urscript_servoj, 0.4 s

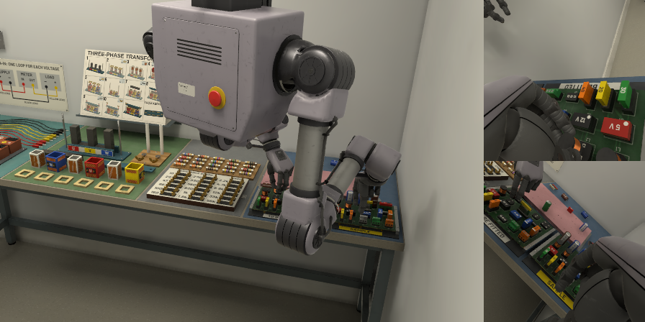R joints -14 2 128 22 -82 -31, 368 -215 159, 1 0 -100, 81 58 1, 17, tips 15 24 124, 22 69 126, 5 43 74, -11 40 66, -27 38 59. L joints 26 -4 62 33 -98 -106, 478 147 44, 2 -1 -100, 32 95 0, 13, tips 16 -31 124, 22 -60 126, 5 -58 125, -12 -43 55, -28 -40 51. Torso joints 608. Base. Camera -793 -660 844, 72 55 -42, 62 -79 3
servoj([-0.2461, 0.0404, 2.2406, 0.3916, -1.4331, -0.5407]) # right
rq_move(209) # right
set_thumb([0.015, 0.024, 0.124]) # right
set_index([0.022, 0.069, 0.126]) # right
set_middle([0.005, 0.043, 0.074]) # right
set_ring([-0.011, 0.040, 0.066]) # right
set_little([-0.027, 0.038, 0.059]) # right
servoj([0.4470, -0.0614, 1.0867, 0.5711, -1.7078, -1.8467]) # left
rq_move(220) # left
set_thumb([0.016, -0.031, 0.124]) # left
set_index([0.022, -0.060, 0.126]) # left
set_middle([0.005, -0.058, 0.125]) # left
set_ring([-0.012, -0.043, 0.055]) # left
set_little([-0.028, -0.040, 0.051]) # left
set_torso([0.608])
set_base([0.000, 0.000, 0.0000])

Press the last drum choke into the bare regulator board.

servoj([0.4573, -0.0606, 1.0303, 0.5692, -1.6692, -1.8713]) # left
rq_move(255) # left
set_thumb([0.019, -0.060, 0.112]) # left
set_index([0.021, -0.045, 0.120]) # left
set_middle([0.005, -0.040, 0.115]) # left
set_ring([-0.012, -0.042, 0.056]) # left
set_little([-0.027, -0.039, 0.052]) # left
